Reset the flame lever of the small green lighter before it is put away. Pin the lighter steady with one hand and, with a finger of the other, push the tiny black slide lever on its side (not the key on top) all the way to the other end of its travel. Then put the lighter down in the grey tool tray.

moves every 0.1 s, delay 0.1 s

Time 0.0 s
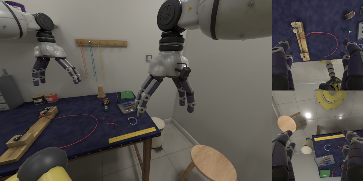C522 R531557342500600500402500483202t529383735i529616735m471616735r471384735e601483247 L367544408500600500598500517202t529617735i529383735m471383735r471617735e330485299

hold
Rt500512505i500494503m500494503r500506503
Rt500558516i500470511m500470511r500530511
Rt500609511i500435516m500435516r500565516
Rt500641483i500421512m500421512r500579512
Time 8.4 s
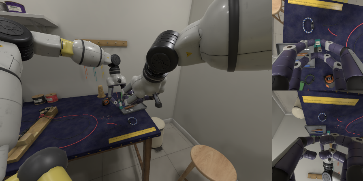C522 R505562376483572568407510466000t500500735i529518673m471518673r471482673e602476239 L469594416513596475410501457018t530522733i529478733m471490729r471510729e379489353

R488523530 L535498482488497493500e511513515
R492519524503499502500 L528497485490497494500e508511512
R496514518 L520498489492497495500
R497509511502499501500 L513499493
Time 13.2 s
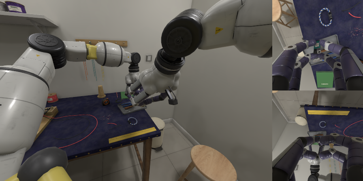C522 R519556357487584552405504469000t500500734i529518673m471518673r471482673e616478233 L501593436503600500400503494000t529511729i529492728m471490729r471510729e403500368

R513497487490502497500 L512518526510507501500e509508507
R507499493493502498500 L509515518507505500500t500507506i500492507m500494506r500506506e506504504
R503500498 Lt500505505i500494506
Lt500502503i500496504m500496504r500503504
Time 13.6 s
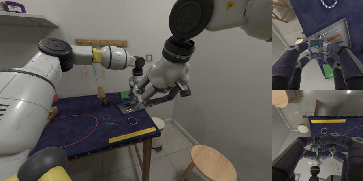C522 R524555352490590543404503471000t500500734i529518673m471518673r471482673e616478233 L505599445501599511400501504000t529512731i529491730m471490730r471510730e406503371

R499501500500500499500 Lt500496500i500502501m500502501r500498501
R500500500 Lt500495500i500504500m500505500r500495500
Lt500496500i500504500r500495500
R500500500 L500501500500501500500t500510500i500490500m500490500r500510500
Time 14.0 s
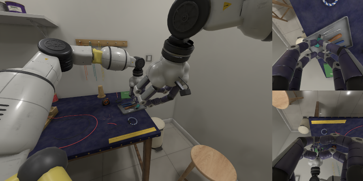C522 R524555352491590542404503472000t500500734i529518673m471518673r471482673e616478233 L505599445502599512400501504000t529512734i529488734m471488735r471512735e406502370

L500503501501504500500t500517500i500481500m500481500r500519500
L500506503502507500500t500518500
L500508503503509500500t500510500m500489500
L500508503503510500500r500504500
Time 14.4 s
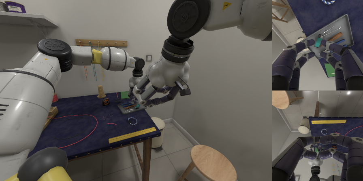C522 R524555352491590542404503472000t500500734i529518673m471518673r471482673e615478233 L505600446503599514400501510028t529527735i529473735m471473735r471527735e405503371

L500508503503510500500
L499508503503510499500
L499508504503509499500
L499506503502508499500
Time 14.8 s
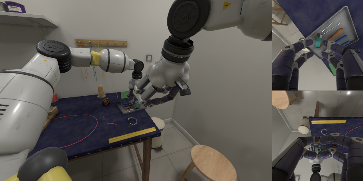C522 R524555352491590542404503472000t500500734i529518673m471518673r471482673e615478233 L505604447505598517403500524036t529531735i529470735m471469735r471530735e402504371

L500505502502506500500
L500504502502504500500
L500502501501502500500
hold
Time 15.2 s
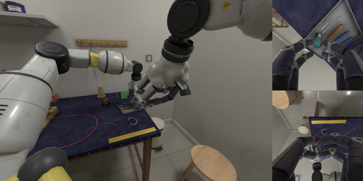C522 R524555352491590542404503472000t500500734i529518673m471518673r471482673e615478233 L505606449507598520406500533036t529531735i529470735m471469735r471530735e400505371

hold
L500505499500501500500t500498500i500502500m500502500r500498500e498505503
L501510498t500497499i500505499m500504499r500495499
L501513499t500499500i500501500m500501500r500499500
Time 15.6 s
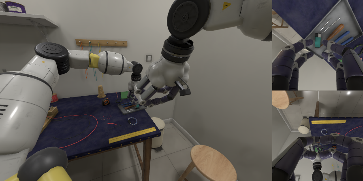C522 R524555352491590542404503472000t500500734i529518673m471518673r471482673e615478233 L505607449507598520406500535034t529530734i529470735m471470735r471530735e400506372

L500512500
L500510500m500499500r500501500
L500508500
L500505500
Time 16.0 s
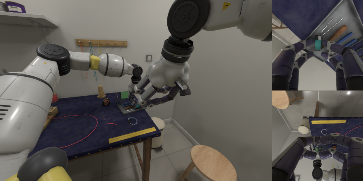C522 R524555352491590542404503472000t500500734i529518673m471518673r471482673e615478233 L506612448507598520406500535032t529529734i529471735m471471734r471529735e400508373

hold
hold
hold
Lt500495500i500505500m500504500r500495500
L500500500500501500500
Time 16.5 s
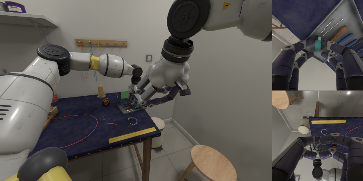C522 R524555352491590542404503472000t500500734i529518673m471518673r471482673e615478233 L505613448507598520406500535033t529529734i529471735m471471734r471528734e400508373

Lt500495500i500506500m500504500r500495500
Lt500497500m500504500r500497500
Lt500498499i500504498m500503499r500496499
Lt500498499i500504498
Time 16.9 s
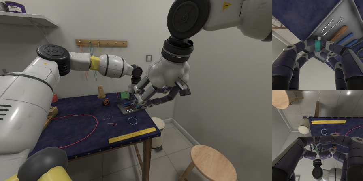C522 R524555352491590542404503472000t500500734i529518673m471518673r471482673e615478233 L505613448507598520407500536022t529524735i529476735m471475734r471523734e400508373

L500500500500499500500t500497499i500505498m500503499r500496499
L498500497500495500500
L497500494500491500500
L497500495500488500500t500497499
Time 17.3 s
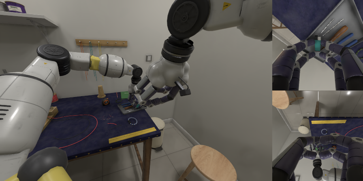C522 R524555352491590542404503472000t500500734i529518673m471518673r471482673e615478233 L505613448507598520406500533021t529524734i529477734m471479733r471519733e400508373

L498500498500488500500e504496498
L498500500500488500500
L498500500499488500500
L499499499500489500500
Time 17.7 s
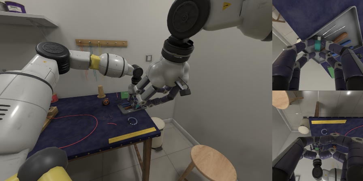C522 R524555352491590542404503472000t500500734i529518673m471518673r471482673e615478233 L504613447504598521401500516020t529523734i529477734m471479733r471518733e401505372

L499500500500489500500
L498501500500488501500e508497499
L498501500500488501500e505504503
L499501500500488500500e502509506
